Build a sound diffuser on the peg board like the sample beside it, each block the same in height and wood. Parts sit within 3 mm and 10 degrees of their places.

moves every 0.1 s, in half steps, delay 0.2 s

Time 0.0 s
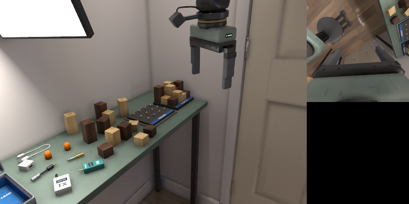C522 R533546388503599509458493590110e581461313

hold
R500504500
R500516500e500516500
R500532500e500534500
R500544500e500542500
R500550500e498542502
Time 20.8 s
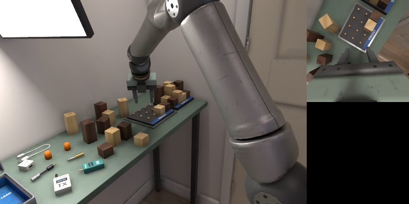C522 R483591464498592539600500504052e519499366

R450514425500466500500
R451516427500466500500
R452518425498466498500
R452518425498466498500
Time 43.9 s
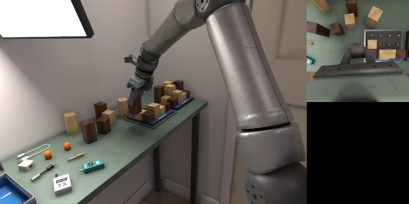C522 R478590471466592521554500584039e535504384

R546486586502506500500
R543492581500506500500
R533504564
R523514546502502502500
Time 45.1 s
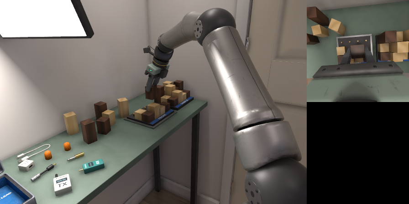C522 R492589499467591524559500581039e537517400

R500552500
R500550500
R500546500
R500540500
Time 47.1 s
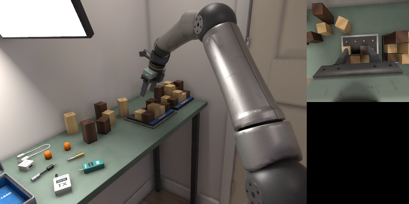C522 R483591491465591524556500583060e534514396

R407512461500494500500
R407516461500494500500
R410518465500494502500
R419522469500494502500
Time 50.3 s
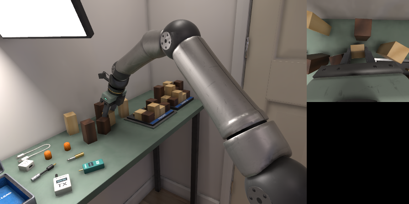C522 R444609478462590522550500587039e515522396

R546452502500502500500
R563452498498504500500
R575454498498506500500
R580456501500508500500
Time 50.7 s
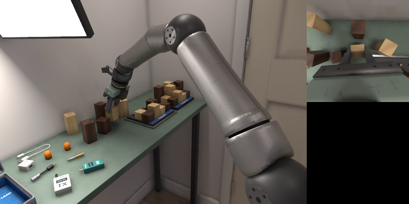C522 R452600478462590522551500586039e522516393

R571458523500508500500
R558462550500508500500
R546470570500508498500
R538476569500506500500
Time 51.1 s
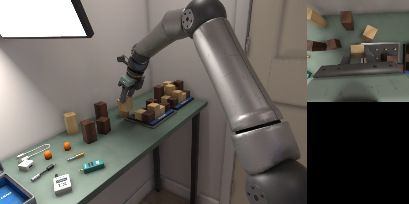C522 R468590482463590524556500583039e530511392

R533492556500504500500
R529504537
R517504519502502500500
R503502505
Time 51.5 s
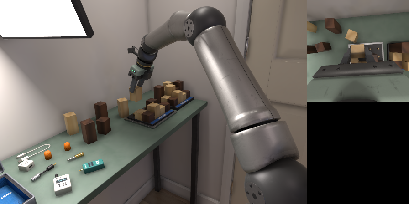C522 R476587495465590525559500581039e531517399

hold
hold
R500506500
R500514498
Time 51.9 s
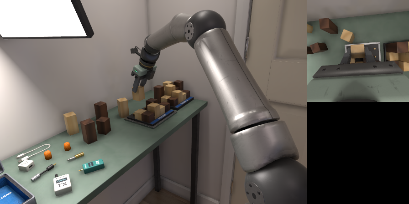C522 R478588497465590526559500580039e531518399

R500530498
R500544500
R500550500
R500550500
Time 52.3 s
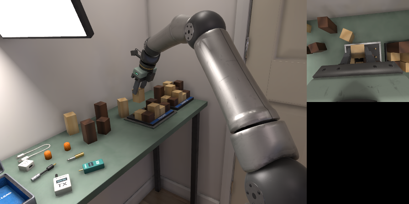C522 R478593497465590526559500581039e531519400

R500548500
R500542500
R502524500
hold
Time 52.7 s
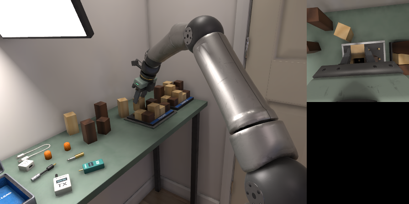C522 R477603497465590526559500581039e531522402

hold
R500502500498500500521
hold
hold
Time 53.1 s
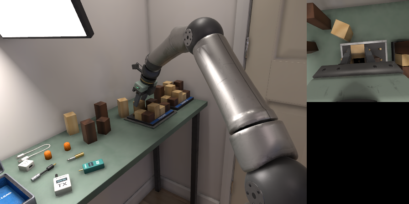C522 R477605497465590526559500581039e531522403

hold
R504486499
R507462494
R507442486502498500500
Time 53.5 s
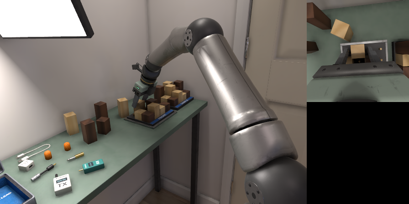C522 R478605497465590525559501581060e531522402

R501432475500492500500
R481444459500488500500
R452472443500488500500
R433494431500486500500
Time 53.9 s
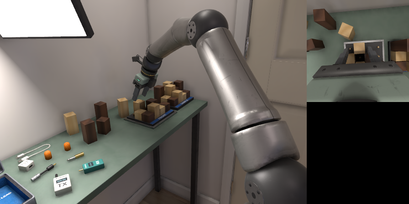C522 R478592493464590525556500583060e533514396

R431506429500486498500
R429510430500486500500
R427512430500486500500
R432516433500486500500
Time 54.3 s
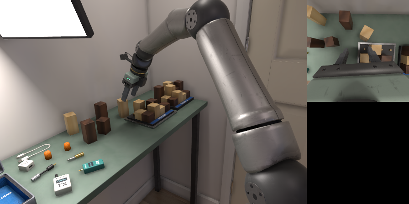C522 R466591479462590522549500587060e530511391

R435520439498488500500
R444524449498490500500
R455528463500492500500
R473524479
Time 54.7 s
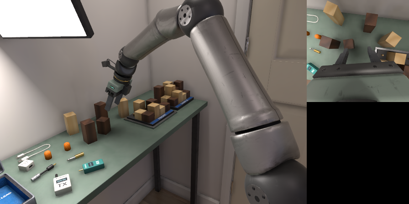C522 R449595463460590517538500592060e524509386

R490512494
hold
hold
hold
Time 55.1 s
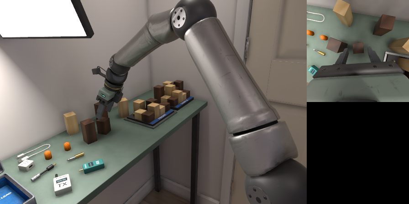C522 R444599459459590516536500593060e522510386

R494522501
R489544505
R489546505
R493534504
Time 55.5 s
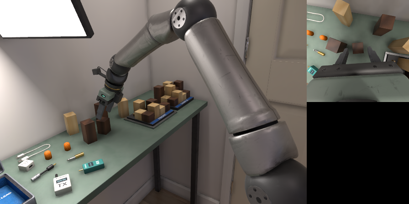C522 R444602459459590516536500593060e520512388

R494520501
hold
hold
hold
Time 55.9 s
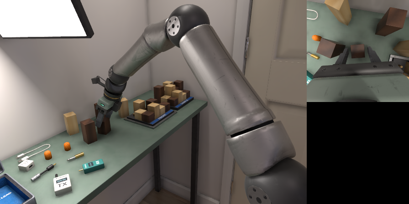C522 R442609460459590516536500593060e519514390

R502500500500500500460
R502500500500500500460
R500500500500500500460
R498500500500500500490
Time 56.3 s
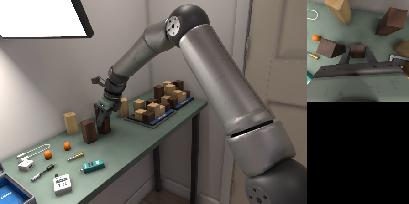C522 R442609460459590516536500593039e519514390

R500496502500500500490
R505472505500500500490
R511446512
R527432529500504500500
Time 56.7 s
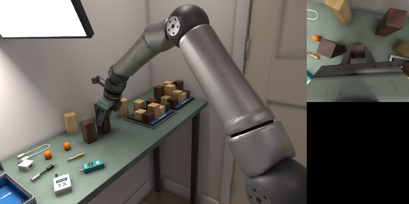C522 R442606460459590516536500593039e519513390

R541434546500508500500
R555440562500510500500
R563452570500512500500
R568464577500512500500
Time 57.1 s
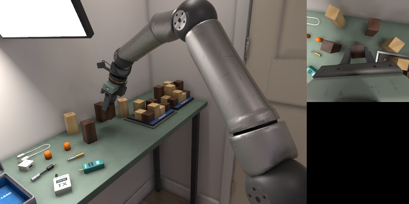C522 R451592470460590518541500591039e524511389

R570470576500512500500
R573476578500512500500
R573482580500510500500
R574486582500510500500
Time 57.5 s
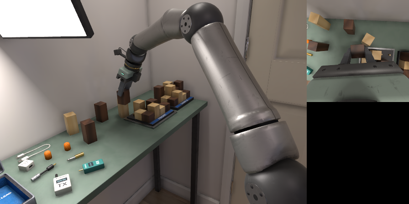C522 R466585487462590521549500587039e529515395

R572490582500512500500
R568496577500512500500
R565506570502510500500
R549520555502508500500
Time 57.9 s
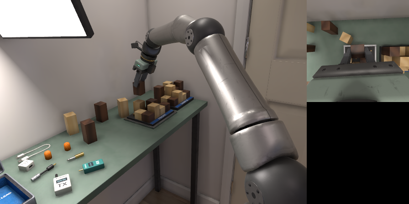C522 R482583505464590524556500583039e533525406

R533530536
R514522517
hold
hold
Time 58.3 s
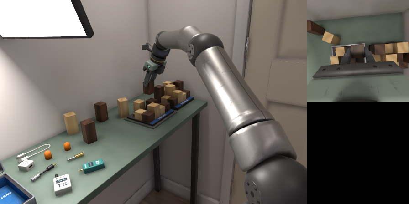C522 R490588514465590526559500581039e535533412

R500500500
hold
R500506498
R500514498
R502530498
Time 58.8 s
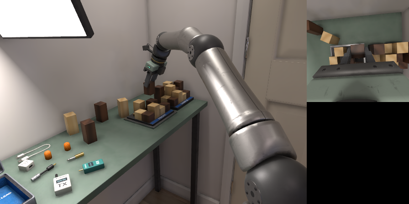C522 R490588514465590526559500581039e535533411

R502544500
R500550500
R498550500
R500548500
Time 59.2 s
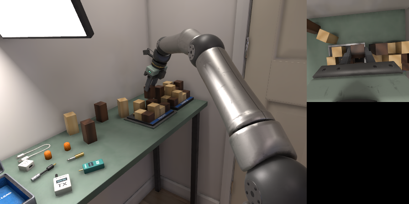C522 R490595514465590526559500581039e535534412

R500542500
R500524500
hold
hold
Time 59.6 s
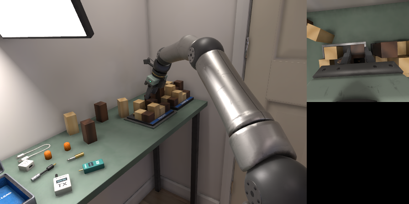C522 R490605514465590526559500581039e535536413

R500502498500502500521
hold
hold
hold
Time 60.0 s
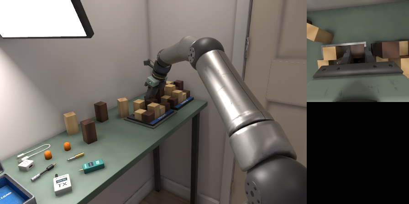C522 R490605513465590526560500580060e535535413

R504486499
R507464496
R508442490500508500500
R503432485500520502500
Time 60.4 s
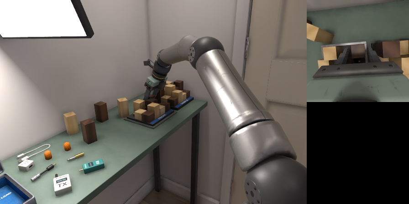C522 R490603513465590526560500580060e536533412

R478440476500526502500
R446466467500528500500
R424488462502528500500
R419500461502528502500
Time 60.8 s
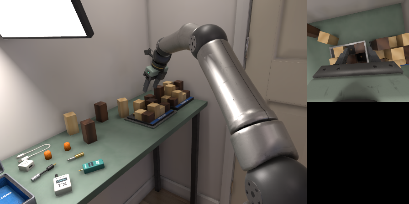C522 R489591510467589531569500572060e534525406

R420506463502528502500
R422508464502528500500
R432510470500522500500
R446514477500514502500
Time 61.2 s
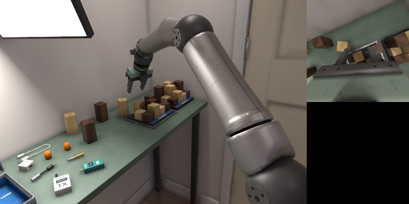C522 R470590500476589539585500553060e518519395

R466514487500508500500
R484506493
hold
hold
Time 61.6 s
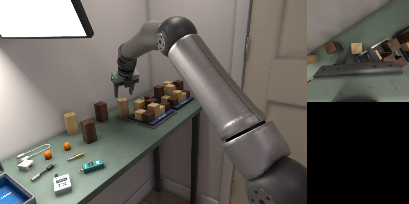C522 R460593496479588542590500544060e512521393

hold
R497522505
R496542511
R496546511
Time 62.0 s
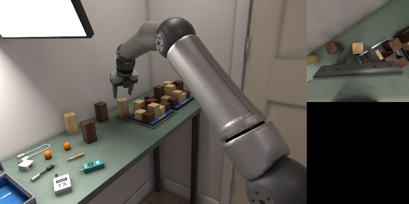C522 R459594496479588542590500544060e511522393

R495534507
R497520505
hold
hold
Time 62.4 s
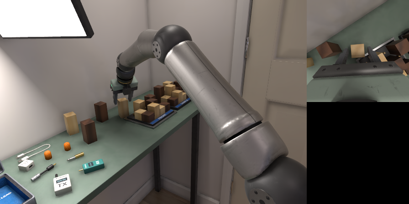C522 R459602498480589542590500544060e510526396

hold
R500500500500500500460
R500500500500500500460
R500500500500500500460
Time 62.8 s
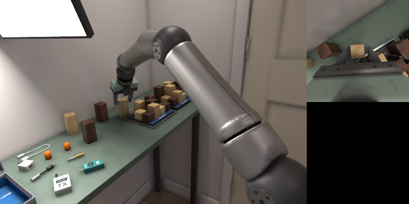C522 R459602498479589542590500544046e510526396

R500500500500500500490
R500496500500500500490
R500476500500500500490
R502450500
R506432501500492500500
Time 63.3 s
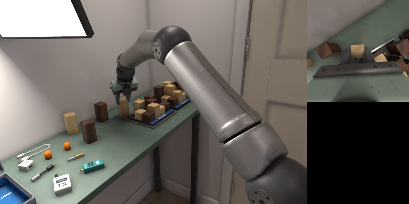C522 R459600498479589542590500544039e510525396

R511424504500482500500
R522422505500474500500
R532428507500470500500
R550452513500468502500
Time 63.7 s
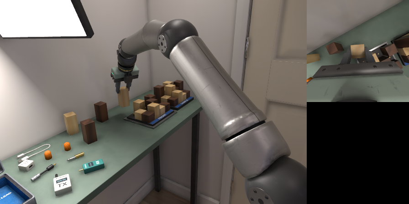C522 R461584499475589539584500555039e516521395

R564476519500468502500
R568496522500470500500
R566510518500472500500
R557518516500478500500
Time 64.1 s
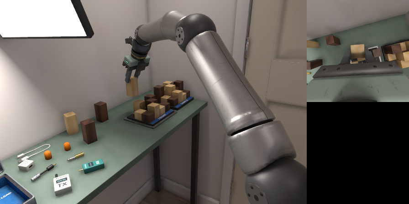C522 R474577502466588532568500573039e528520400

R544518513500488500500
R522512505
hold
hold
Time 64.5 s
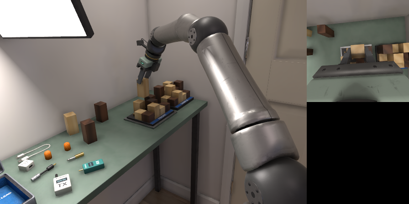C522 R483581505462588528560500580039e534521403

hold
R500506502
R500516502
R500532502
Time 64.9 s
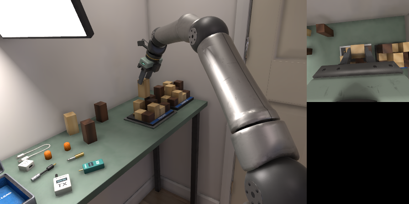C522 R484581505463588528560500580039e534522403

R500544500
R500552500
R500550500
R500546500500498500500
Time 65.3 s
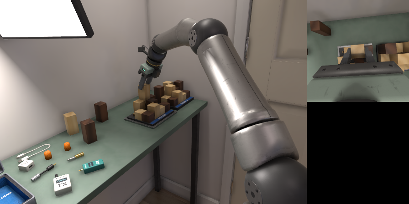C522 R484591505463588528560500580039e534523405

R500540498
R500526500
hold
hold
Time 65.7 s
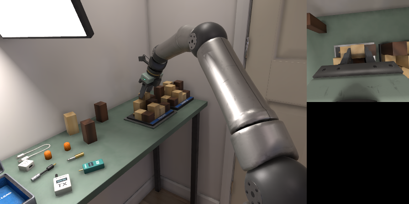C522 R484599505462588528559500581039e535525406

R500502500500500500521
hold
hold
hold
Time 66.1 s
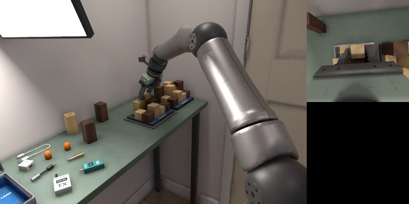C522 R484599505462588528559500581060e535525406

R503486497
R509464494
R499448488
R478446482500502500500
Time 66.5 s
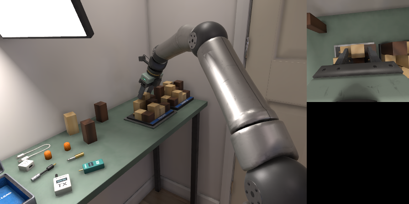C522 R484595505462588528559500581060e535523405

R449460474
R426480470
R413496468
R409502469500502500500
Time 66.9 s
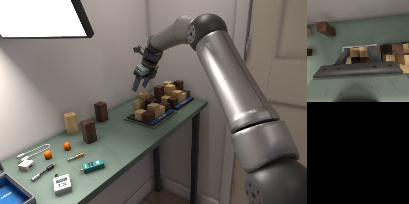C522 R477587500462588528560500580060e533520401

R407504470
R407506470
R412510473
R416514474500502500500
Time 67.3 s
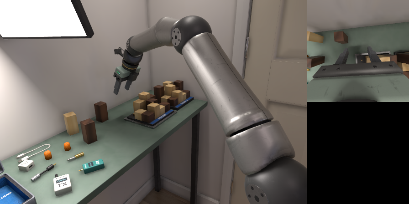C522 R454587492463588528560500580060e520521398

R426518480
R444524486
R468522493
R485510497
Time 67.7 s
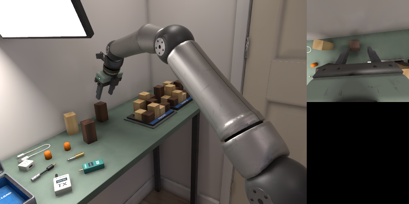C522 R438592487463588529561500579060e510526397

hold
hold
hold
R497520505
R494542508
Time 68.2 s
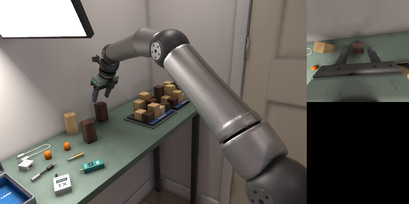C522 R436593487463588529561500579060e509527397

R492548508
R493536506
R495518503
R498506500
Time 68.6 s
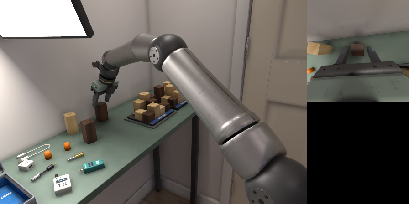C522 R435601489463588529561500579060e507532399

hold
hold
R500500502500500500460
R500500500500500500460
R500500500500500500460
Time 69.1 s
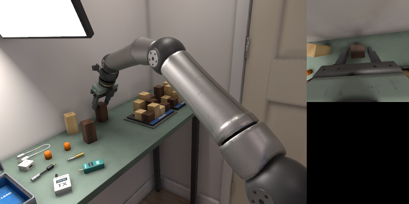C522 R434602489463588529561500579060e507533400

R500500500500500500490
R510490500500500500490
R527472500500500500490
R547456500
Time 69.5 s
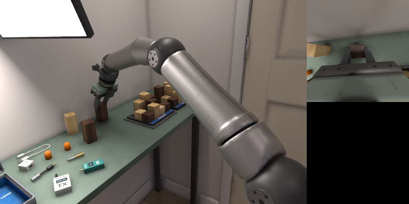C522 R434602489463588529561500579039e508532399

R565452498
R577452497500498500500
R582452498
R584454498
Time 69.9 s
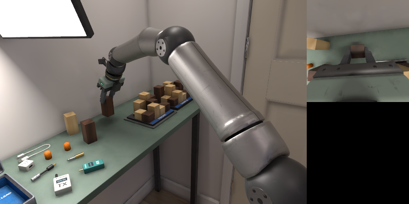C522 R444594489463588529561500579039e514524397

R582458498498498500500
R573466498
R559478499500498498500
R539488500
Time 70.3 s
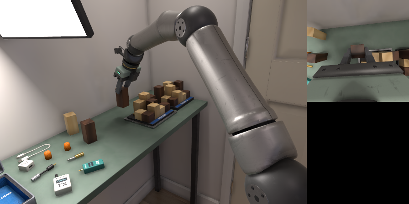C522 R464583489462588528560500580039e528513393

R516496500500500500500
hold
hold
hold
